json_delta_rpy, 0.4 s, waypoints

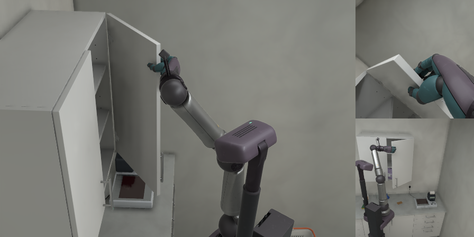R 389 91 1857, 98 -9 -20, -7 -99 12, 13, tips 13 32 123, 21 61 125, 5 60 124, -12 57 122, -28 60 109. Camera -453 1007 2428, 53 -66 -54, -77 -64 3

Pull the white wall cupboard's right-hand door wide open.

{"arm": {"position": {"x": -10.8, "y": -101.0, "z": -0.7}, "rotation": {"roll": 9.8, "pitch": 5.4, "yaw": 9.3}, "grip": 0.00, "thumb": {"thumb_x": 4.4, "thumb_y": 9.1, "thumb_z": -2.2}, "index": {"index_x": -0.5, "index_y": -3.0, "index_z": -0.5}, "middle": {"middle_x": 0.0, "middle_y": -0.7, "middle_z": -0.8}, "ring": {"ring_x": 0.0, "ring_y": -0.1, "ring_z": 0.0}, "little": {"little_x": 0.2, "little_y": 0.7, "little_z": 0.0}}}
